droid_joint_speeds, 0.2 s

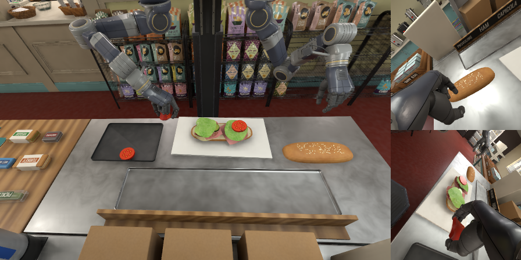R joints 68 86 -99 109 109 -54 -54, 398 -170 115, 9 -1 -100, 10 100 0, 44, tips 16 18 124, 23 75 125, 6 77 126, -10 41 61, -21 40 55. L joints 80 39 -40 112 45 -101 -8, 403 425 156, 0 0 -100, -100 -9 0, 18, tips 15 -24 124, 15 -69 125, 6 -43 74, -10 -40 66, -21 -39 60. Torso joints 535. Base. Camera 941 6 617, -67 -7 -74, -5 100 -5

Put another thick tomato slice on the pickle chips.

[-0.74, 0.19, -0.11, 0.17, -0.52, 0.54, 1.03, 0.69, -0.004, -0.005, 0.000, 0.005, 0.007, 0.005, 0.000, 0.010, 0.006, 0.002, 0.002, 0.005, -0.002, -0.004, 0.005, -0.02, 0.04, 0.02, 0.00, 0.03, -0.03, 0.03, 0.82, 0.000, 0.000, 0.000, 0.000, 0.000, 0.000, 0.000, 0.000, 0.000, 0.000, 0.000, 0.000, 0.000, 0.000, 0.000, -0.013, 0.000, 0.000, 0.00]
